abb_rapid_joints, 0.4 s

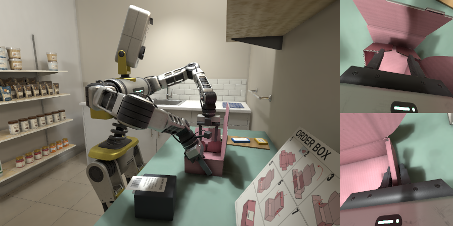R joints 87 37 -114 116 -140 66 -87, 466 -118 21, 56 4 -83, 7 -100 0, 20. L joints 113 24 -127 101 -72 61 -23, 436 107 78, 1 0 -100, 100 3 1, 64. Torso joints 448. Base. Camera 539 -848 405, -30 93 -20, 95 31 0
T_ROB_R: MoveAbsJ [87.4,37.2,-113.6,116.4,-140.5,65.8,-87.1], vmax, fine, tool0;
T_ROB_R: g_MoveTo 19.7;
T_ROB_L: MoveAbsJ [113.0,24.2,-126.9,100.5,-72.2,61.0,-23.3], vmax, fine, tool0;
T_ROB_L: g_MoveTo 64.0;
Set_torso [447.6];
Set_base [0.0,0.0,0.0];

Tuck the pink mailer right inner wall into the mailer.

T_ROB_R: MoveAbsJ [85.3,36.4,-114.6,115.1,-144.0,65.3,-85.0], vmax, fine, tool0;
T_ROB_R: g_MoveTo 24.2;
T_ROB_L: MoveAbsJ [112.0,24.0,-127.1,99.8,-72.0,60.8,-23.8], vmax, fine, tool0;
T_ROB_L: g_MoveTo 65.8;
Set_torso [445.7];
Set_base [-0.1,0.0,0.0];
